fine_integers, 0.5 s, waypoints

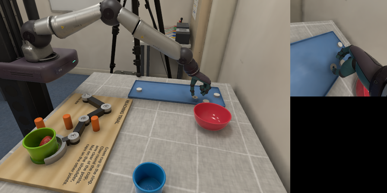R 804 123 46, 0 0 -100, 93 38 0, 39, tips 16 20 125, 23 73 126, 6 73 125, -10 40 66, -22 39 59. Base. Camera 663 -700 498, -14 84 -52, 98 17 1
80356,12342,4628,-17508,-26072,-5,3851,1591,1980,12485,2335,7325,12556,639,7337,12520,-1025,4049,6638,-2152,3928,5934,0,0,0

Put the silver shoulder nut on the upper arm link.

79247,11760,4641,-17502,-26056,14,3862,1601,1994,12499,2340,7342,12559,637,7354,12525,-1027,4051,6654,-2087,3952,5856,2,4,-1
